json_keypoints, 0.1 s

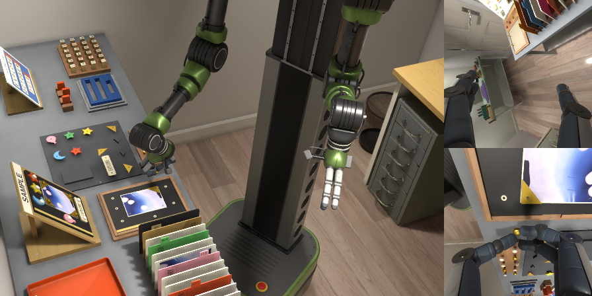R 380 -230 42, -6 -26 -96, 92 -40 5, 1, tips 0 -10 129, 12 11 131, -12 7 130. L 404 374 340, 69 32 -65, -59 -28 -76, 126, tips 0 75 145, 12 -74 147, -12 -74 147. Base. Camera 1414 688 1434, -62 -40 -68, -60 80 8
{"right": {"points": [387.5, -198.6, 157.2, 370.3, -225.8, 41.1, 389.9, -234.4, 42.1], "thumb": [0.0, -9.9, 128.8], "index": [11.5, 10.5, 131.2], "middle": [-11.5, 6.8, 129.7]}, "left": {"points": [321.7, 335.9, 418.3, 361.4, 353.9, 284.7, 447.5, 394.2, 395.7], "thumb": [0.0, 75.2, 145.4], "index": [11.5, -74.1, 146.5], "middle": [-11.5, -74.1, 146.5]}, "base": [0.0, 0.0, 0.000]}

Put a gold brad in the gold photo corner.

{"right": {"points": [429.4, -178.6, 150.7, 404.1, -198.2, 34.6, 419.6, -210.9, 35.1], "thumb": [0.0, -7.7, 127.5], "index": [11.5, 7.5, 129.7], "middle": [-11.5, 5.8, 129.7]}}
